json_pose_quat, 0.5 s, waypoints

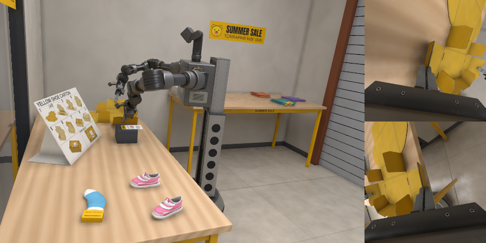R 591 -337 65, 19 55 -81, 16 -83 -53, 2. L 497 157 61, 28 -51 -81, 16 -81 56, 2. Base. Camera 419 1877 550, -16 -95 -27, -99 14 9
{"right": {"position": [0.591, -0.337, 0.065], "rotation": [0.285, -0.950, -0.050, -0.115], "gripper": 0.002}, "left": {"position": [0.497, 0.157, 0.061], "rotation": [0.284, 0.945, 0.118, 0.110], "gripper": 0.002}, "base": [0.000, 0.000, 0.000]}

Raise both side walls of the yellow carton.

{"right": {"position": [0.582, -0.290, 0.118], "rotation": [0.082, -0.983, -0.084, -0.140], "gripper": 0.000}, "left": {"position": [0.506, 0.109, 0.117], "rotation": [0.061, 0.989, 0.100, 0.093], "gripper": 0.000}}
